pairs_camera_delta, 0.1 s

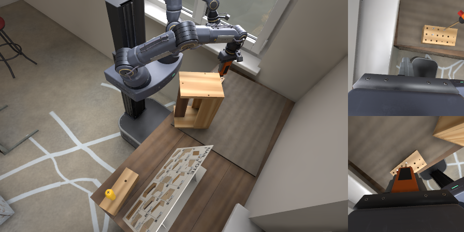R 293 -280 1116, -9 53 84, -92 28 -27, 42. L 263 -495 1239, 20 67 71, -54 68 -50, 0. Base. Camera 970, 9 -53 -84

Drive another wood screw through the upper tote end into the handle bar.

R: position x=-1 y=+3 z=+4 rotation rx=-0.2 ry=-0.4 rz=+0.2 grip=-10 | L: position x=+1 y=+0 z=+0 | base forward=+0 left=+0 turn_left=+0.0
